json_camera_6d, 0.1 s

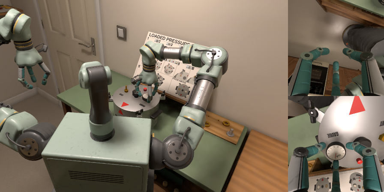R 17 -1 1012, -4 82 57, -16 -57 80, 61, tips 0 -39 147, 33 19 147, -33 19 147. L -447 -57 824, -4 82 58, 99 -6 16, 41, tips 0 29 146, 25 -14 146, -25 -14 146. Base. Camera 771, 4 -82 -57
{"right": {"position": [0.017, -0.001, 1.012], "rotation": [-0.987, 0.060, -0.152, -0.159, -0.572, 0.805], "gripper": 0.061, "thumb": [0.000, -0.039, 0.147], "index": [0.033, 0.019, 0.147], "middle": [-0.033, 0.019, 0.147]}, "left": {"position": [-0.447, -0.057, 0.824], "rotation": [-0.161, -0.574, 0.803, 0.986, -0.060, 0.156], "gripper": 0.041, "thumb": [0.000, 0.029, 0.146], "index": [0.025, -0.014, 0.146], "middle": [-0.025, -0.014, 0.146]}, "base": [0.000, 0.000, 0.000]}

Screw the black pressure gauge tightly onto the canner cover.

{"right": {"position": [0.017, -0.001, 1.012], "rotation": [-0.987, 0.060, -0.151, -0.158, -0.571, 0.806], "gripper": 0.061, "thumb": [0.000, -0.039, 0.147], "index": [0.033, 0.019, 0.147], "middle": [-0.033, 0.019, 0.147]}, "left": {"position": [-0.447, -0.057, 0.824], "rotation": [-0.161, -0.574, 0.803, 0.986, -0.059, 0.156], "gripper": 0.042, "thumb": [0.000, 0.029, 0.146], "index": [0.025, -0.015, 0.146], "middle": [-0.025, -0.014, 0.146]}, "base": [0.000, 0.000, 0.000]}
